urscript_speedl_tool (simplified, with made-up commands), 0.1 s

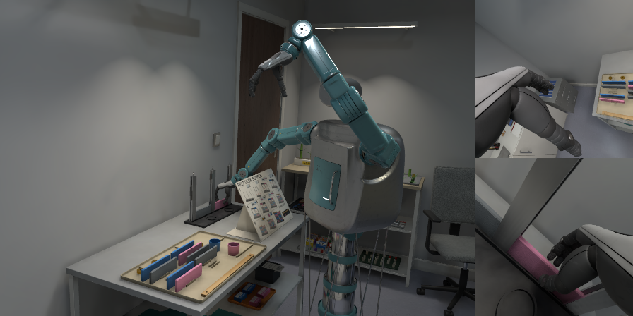R -70 691 2331, -18 98 4, -90 -18 41, 29, tips 15 25 124, 22 69 125, 4 69 125. L 103 44 1403, 0 100 0, 94 0 35, 96, tips 15 12 123, 21 -106 124, 4 -106 125. Base. Camera 750, 1 18 98, 100 -4 0

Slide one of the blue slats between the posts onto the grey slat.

right: speedl(in_tool([0.004, 0.015, -0.081, 0.00, 0.00, 0.00]), a=5)
right: rq_move(177)
right: set_thumb([0.000, 0.000, 0.000])
right: set_index([0.000, 0.000, 0.000])
right: set_middle([0.000, 0.000, 0.000])
left: speedl(in_tool([0.000, 0.000, 0.000, 0.00, 0.00, 0.00]), a=5)
left: rq_move(0)
left: set_thumb([0.000, 0.000, 0.000])
left: set_index([0.000, 0.000, 0.000])
left: set_middle([0.000, 0.000, 0.000])
set_base([0.000, 0.000, 0.00])
